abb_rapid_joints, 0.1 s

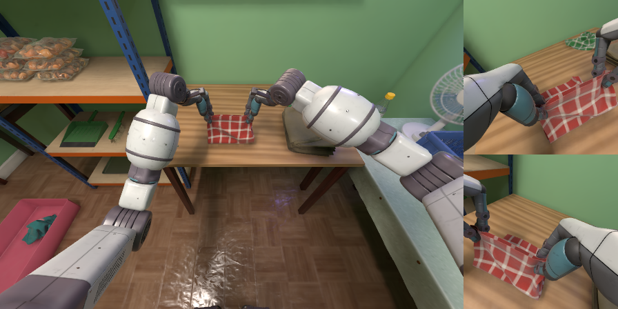R joints 83 41 -60 103 48 -64 55, 798 -74 909, -2 30 -95, 99 10 1, 0, tips 21 44 154, 30 63 155, 4 62 154. L joints 59 13 -14 103 28 -89 22, 799 99 908, -2 -29 -96, -99 10 -1, 0, tips 22 -45 154, 30 -62 155, 5 -57 152. Torso joints 437. Base. Head 0 52. Camera 212 -1 1384, 62 0 -78, 0 -100 0
T_ROB_R: MoveAbsJ [83.4,40.7,-59.5,102.8,48.2,-64.4,55.3], vmax, fine, tool0;
T_ROB_R: g_MoveTo 0.0;
T_ROB_R: Set_thumb [21.0,44.3,154.1];
T_ROB_R: Set_index [29.7,62.9,154.9];
T_ROB_R: Set_middle [3.5,62.1,153.9];
T_ROB_L: MoveAbsJ [59.0,13.4,-14.1,102.8,27.8,-88.7,22.1], vmax, fine, tool0;
T_ROB_L: g_MoveTo 0.0;
T_ROB_L: Set_thumb [21.6,-44.5,154.0];
T_ROB_L: Set_index [30.0,-62.3,154.8];
T_ROB_L: Set_middle [5.4,-57.3,152.4];
Set_torso [436.9];
Set_base [0.0,0.0,0.0];
Set_head [0.0,51.7];

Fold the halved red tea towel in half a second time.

T_ROB_R: MoveAbsJ [85.5,37.8,-59.9,96.2,54.1,-66.7,51.7], vmax, fine, tool0;
T_ROB_R: Set_thumb [26.4,84.3,136.1];
T_ROB_R: Set_index [28.3,36.9,142.3];
T_ROB_R: Set_middle [6.4,51.5,148.0];
T_ROB_L: MoveAbsJ [62.9,13.5,-15.2,96.5,30.0,-91.2,23.1], vmax, fine, tool0;
T_ROB_L: Set_thumb [25.6,-82.9,136.1];
T_ROB_L: Set_index [28.1,-36.1,142.0];
T_ROB_L: Set_middle [6.8,-50.2,148.3];
Set_base [-0.1,0.1,0.0];
